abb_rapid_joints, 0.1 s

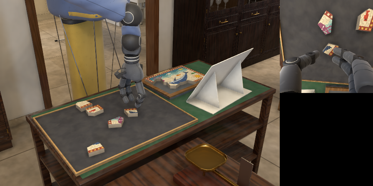R joints 96 64 -115 87 -70 4 -50, 739 -620 86, 0 1 -100, -96 29 1, 38, tips 0 -31 177, 15 30 178, -15 30 178. Torso joints 776. Camera 1422 -1536 710, -51 73 -46, 82 57 -2
MoveAbsJ [95.7,63.8,-115.3,86.8,-70.0,3.6,-50.3], vmax, fine, tool0;
g_MoveTo 38.1;
Set_thumb [0.0,-30.9,176.7];
Set_index [15.2,29.6,178.0];
Set_middle [-15.2,29.7,178.1];
Set_torso [776.1];

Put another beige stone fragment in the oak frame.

MoveAbsJ [95.7,65.5,-115.3,83.9,-70.5,3.8,-54.2], vmax, fine, tool0;
g_MoveTo 38.2;
Set_thumb [0.0,-30.8,176.6];
Set_index [15.2,29.5,177.9];
Set_middle [-15.2,29.2,177.9];
